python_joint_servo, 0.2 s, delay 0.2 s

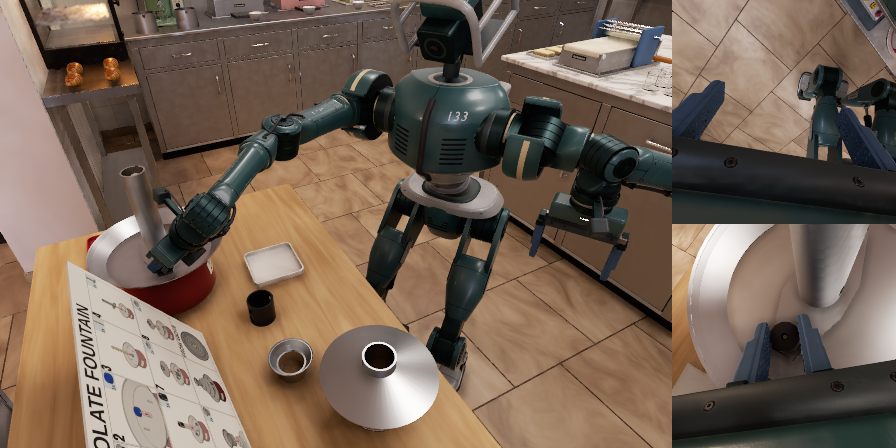R joints 94 7 -103 28 -122 94 97, 679 -309 129, 15 -69 -70, -98 -21 0, 27. L joints 147 93 -124 133 -76 108 -137, 279 359 151, 0 0 -100, 0 -100 0, 110. Torso joints 291. Base. Camera 1002 349 668, -66 -47 -58, -56 83 -2
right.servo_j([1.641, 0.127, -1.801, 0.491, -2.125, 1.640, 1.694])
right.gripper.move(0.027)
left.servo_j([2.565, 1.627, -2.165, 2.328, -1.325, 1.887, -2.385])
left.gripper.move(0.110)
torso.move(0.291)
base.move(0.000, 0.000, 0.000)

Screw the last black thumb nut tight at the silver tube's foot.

right.servo_j([1.640, 0.112, -1.796, 0.456, -2.120, 1.639, 1.685])
right.gripper.move(0.046)
